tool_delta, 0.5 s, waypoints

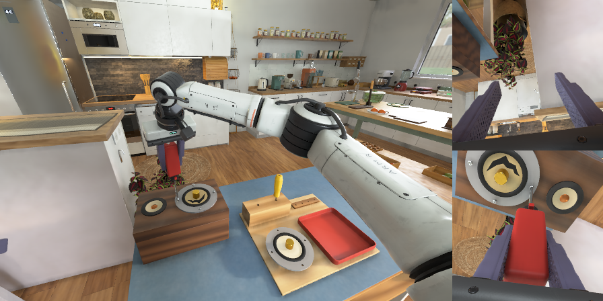R -178 292 492, -20 93 32, -84 0 -54, 42. L -446 291 189, -20 64 74, -97 0 -26, 80. Base. Camera 599, 0 45 89, 100 0 0

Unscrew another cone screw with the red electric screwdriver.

R501495484500501500490 L500500502500500500500 B500500500
